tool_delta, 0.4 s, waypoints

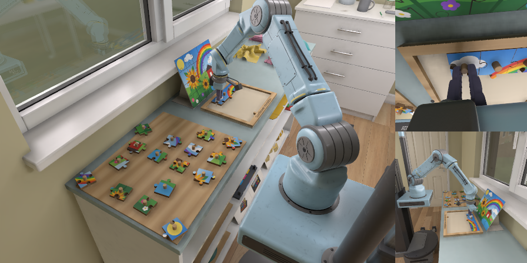R 97 668 1058, 0 100 1, 40 -1 92, 11. Base. Camera 1504, 0 63 77, 100 0 0

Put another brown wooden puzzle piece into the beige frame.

R499498494500500500514 B500500500
